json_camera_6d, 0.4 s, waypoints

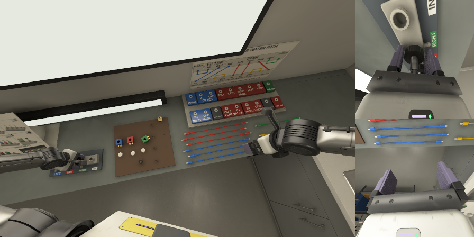R 307 98 505, -4 29 96, 94 -30 13, 94. L -552 234 739, 0 36 93, -32 88 -34, 48. Base. Head 12 69. Camera 837, 0 -36 -93
{"right": {"position": [0.307, 0.098, 0.505], "rotation": [-0.330, -0.906, 0.264, 0.943, -0.305, 0.132], "gripper": 0.094}, "left": {"position": [-0.552, 0.234, 0.739], "rotation": [0.946, 0.301, -0.121, -0.324, 0.883, -0.340], "gripper": 0.048}, "base": [0.000, 0.000, 0.000], "head": [0.211, 1.199]}

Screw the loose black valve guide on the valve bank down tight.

{"right": {"position": [0.307, 0.098, 0.505], "rotation": [-0.330, -0.906, 0.264, 0.943, -0.305, 0.132], "gripper": 0.094}, "left": {"position": [-0.552, 0.234, 0.739], "rotation": [0.851, -0.491, 0.188, 0.525, 0.794, -0.305], "gripper": 0.048}, "base": [0.000, 0.000, 0.000], "head": [0.211, 1.199]}
